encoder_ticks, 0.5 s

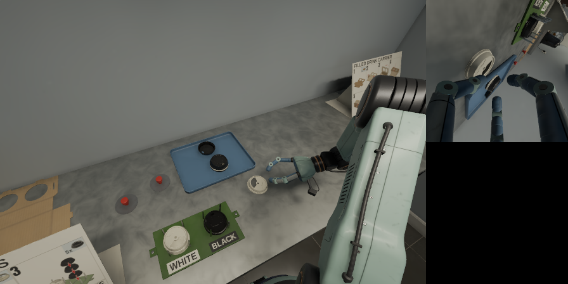R joints 57 47 105 54 82 -161, 333 -210 72, 37 81 -45, 21 40 89, 39, tips 0 -28 146, 24 13 147, -24 14 147. Torso joints 282. Base. Camera 46 176 685, 64 -30 -71, -42 -91 0
2691,2580,3244,2667,2979,211,39,0,-28,146,24,13,147,-24,14,147,282,0,0,2048

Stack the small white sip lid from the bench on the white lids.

2578,2386,3377,2590,2662,381,57,0,-36,146,31,18,147,-31,19,147,282,0,0,2048
